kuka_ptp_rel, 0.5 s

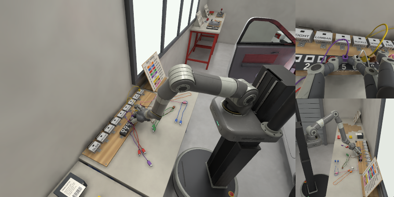R joints -17 63 -24 113 35 -41 111, 683 -165 68, 65 -44 -62, -45 -88 16, 11, tips 0 -18 175, 30 95 176, 0 17 177, -30 95 176. Torso joints 892. Base. Camera 528 639 951, 4 -76 -65, -100 -4 -1

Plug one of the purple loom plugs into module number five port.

PTP_REL {A1 -0.19, A2 -0.52, A3 -0.06, A4 0.48, A5 0.06, A6 0.02, A7 -0.13}
GRIP(19.5)
SET_thumb({thumb_x 0.0, thumb_y -27.9, thumb_z 11.3})
SET_index({index_x 0.0, index_y 27.1, index_z -17.5})
SET_middle({middle_x 0.0, middle_y 38.4, middle_z 19.2})
SET_ring({ring_x 0.0, ring_y 28.9, ring_z -18.0})
